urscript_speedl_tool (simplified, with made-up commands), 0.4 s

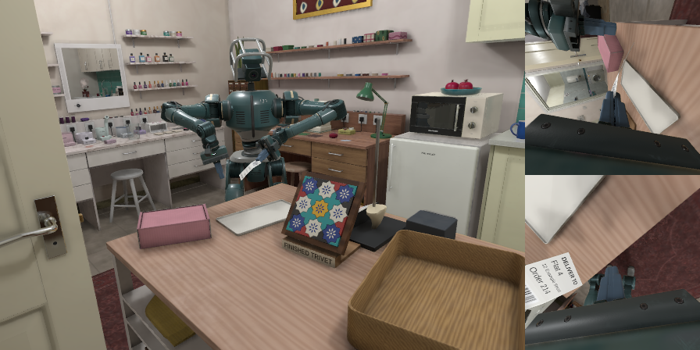R -195 431 1442, 24 97 5, -95 24 -18, 0. L -30 377 1480, -49 34 -80, 46 89 9, 0. Base. Camera 557, -1 29 96, 100 4 0

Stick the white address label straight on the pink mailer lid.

right: speedl(in_tool([0.000, 0.000, 0.000, 0.00, 0.00, 0.00]), a=5)
right: rq_move(255)
left: speedl(in_tool([0.000, 0.000, 0.000, 0.00, 0.00, 0.00]), a=5)
left: rq_move(255)
set_base([0.005, -0.026, 0.051])
